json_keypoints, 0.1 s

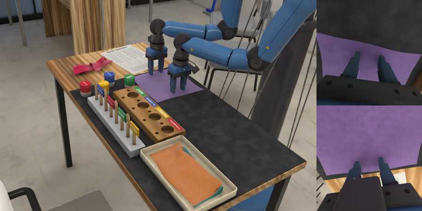R 362 -323 21, 0 0 -100, 99 13 0, 45. L 337 -135 22, 0 0 -100, 99 14 0, 43. Base. Camera 992 987 790, -37 -74 -56, -91 41 6
{"right": {"points": [362.6, -322.9, 141.3, 330.0, -327.2, 21.4, 394.6, -318.5, 21.2]}, "left": {"points": [336.6, -135.4, 141.9, 368.2, -130.8, 22.0, 305.5, -139.4, 21.8]}, "base": [0.0, 0.0, 0.000]}

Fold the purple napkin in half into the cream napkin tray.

{"right": {"points": [362.6, -322.9, 138.1, 330.1, -327.2, 18.1, 394.7, -318.5, 18.0]}, "left": {"points": [337.5, -134.9, 138.2, 368.5, -130.8, 18.1, 305.8, -139.4, 18.3]}}
